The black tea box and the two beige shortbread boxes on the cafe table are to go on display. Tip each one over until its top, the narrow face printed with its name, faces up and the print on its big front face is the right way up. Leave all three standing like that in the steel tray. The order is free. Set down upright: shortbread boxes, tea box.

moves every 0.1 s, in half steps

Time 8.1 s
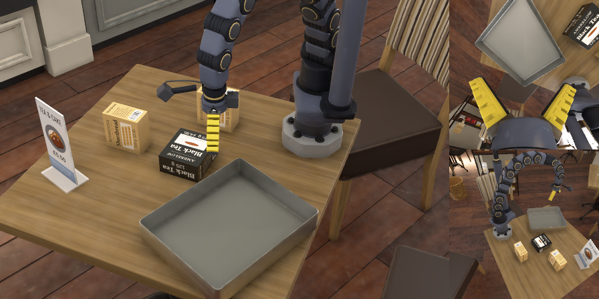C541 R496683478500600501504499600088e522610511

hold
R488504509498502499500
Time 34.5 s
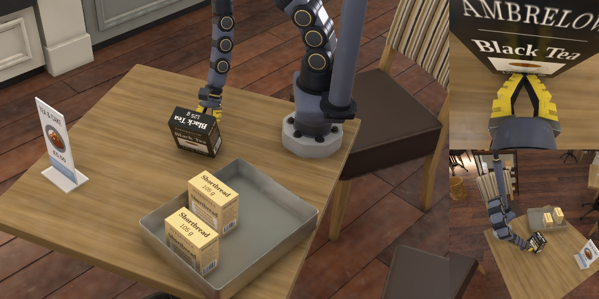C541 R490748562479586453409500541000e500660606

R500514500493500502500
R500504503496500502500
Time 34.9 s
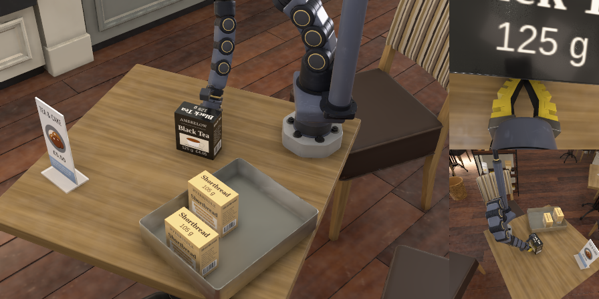C541 R490749563478584451409500541000e502663609

hold
R502494504
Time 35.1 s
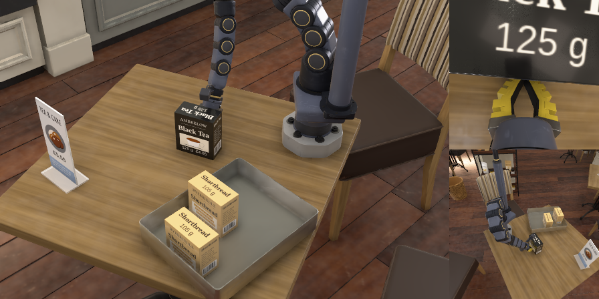C541 R490749563478584451409500541000e502663609

R504484511
R507470520
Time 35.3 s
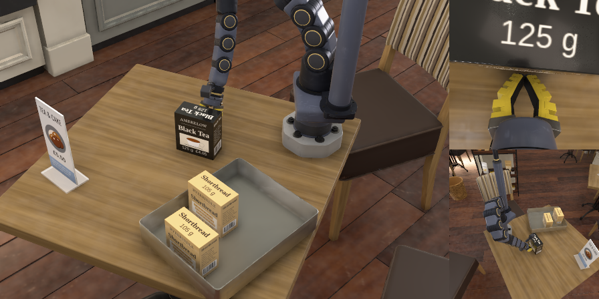C541 R491746564478584451409500541000e504662610

R511460528
R516460529
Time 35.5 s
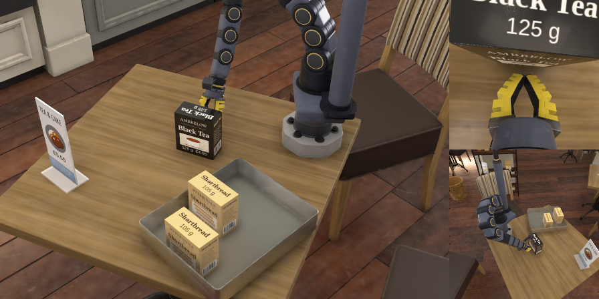C541 R492742568477584451409500541000e510658615

R512464524
R506478515
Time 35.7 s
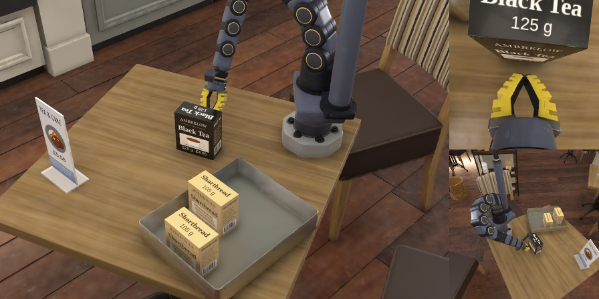C541 R493738570477584451409499541000e517656618

hold
hold
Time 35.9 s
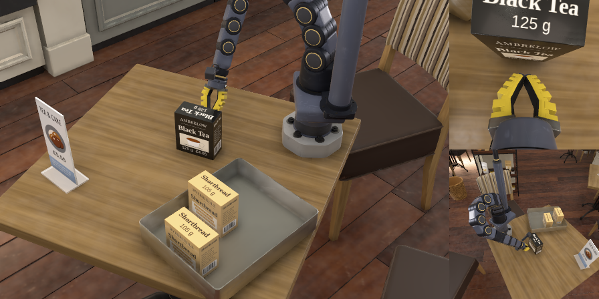C541 R493738570478584451409500541000e519656619

hold
R497480500507498498540
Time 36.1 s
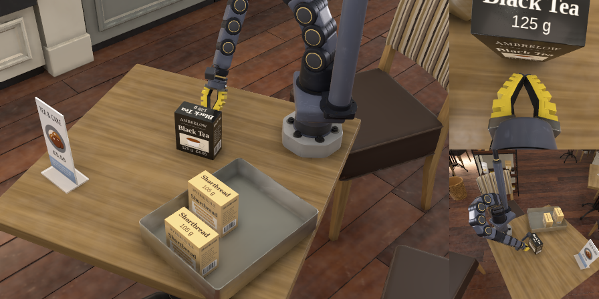C541 R493738570478584451409500541000e519656619

R492456504515496494540e487434463
R473440500522486491540
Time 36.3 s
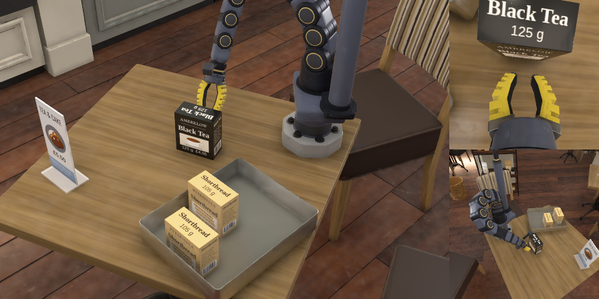C541 R492732571482588457408500539038e518649616

R454434491523476492540
R443440483519464494540
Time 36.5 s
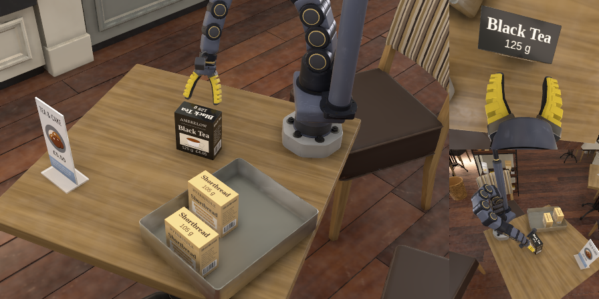C541 R487725570488592463404499528071e516642610

R442456481516456495529e462480457
R450474480512452497500e449484452
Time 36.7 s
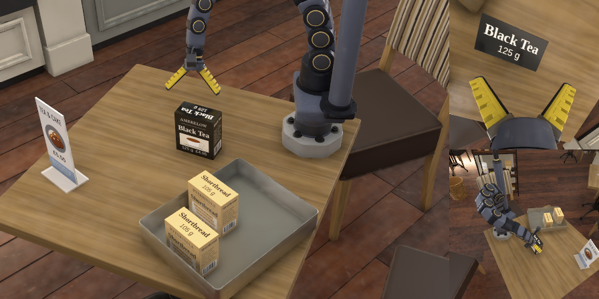C541 R481720568497594466401500511088e512640606

R461482479510450500500e447482451
R473488483510448500500e453482450
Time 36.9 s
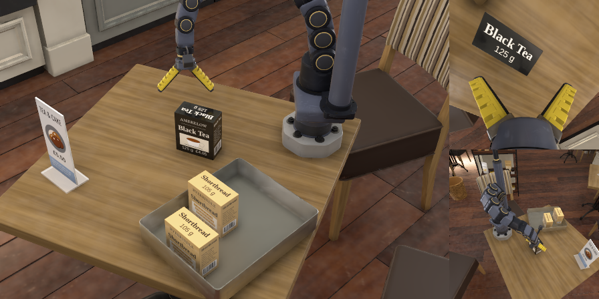C541 R477719565502595469400500492088e507638601

R480490483509448502500e462486454
R486492485508450503500
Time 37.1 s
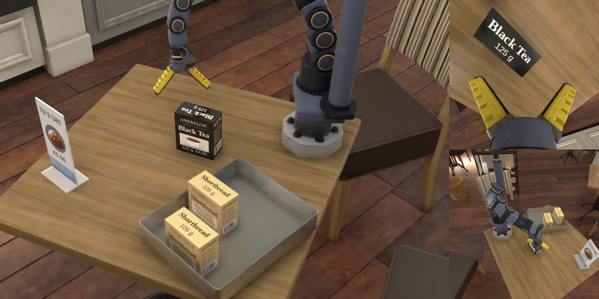C541 R475718564508596473404500473088e502636596

R493492482508450503500
R498494483509450504500
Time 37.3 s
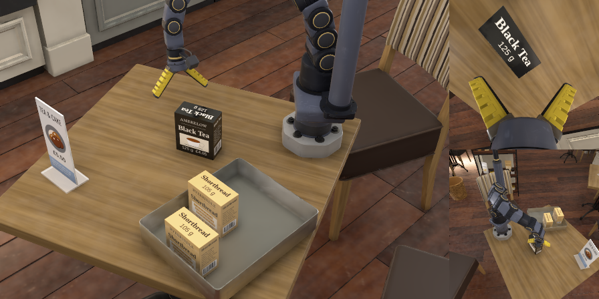C541 R475717562512597477410500455088e500636592

R502494484509450504500
R510492483511450506500
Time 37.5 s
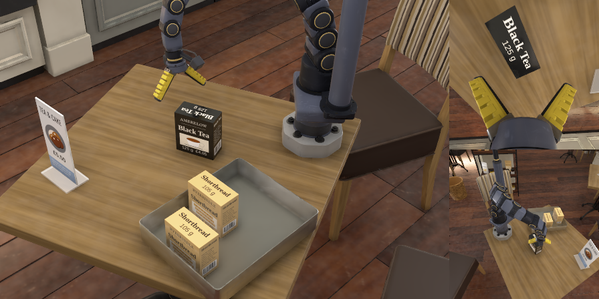C541 R475716560513598483420500439088e499634588

R517490480511452508500
R524490478510452513500
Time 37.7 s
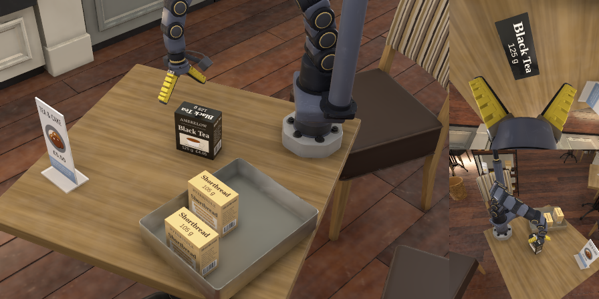C541 R477715558512599490433501426088e499632584

R530490477511454516500
R535498476511460516500
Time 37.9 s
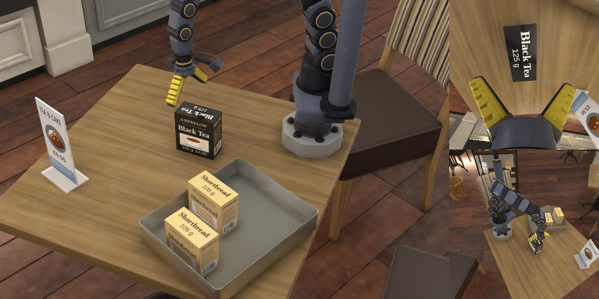C541 R480714555507600496446500416088e500629581

R537508480511468516500
R526520485506478512500
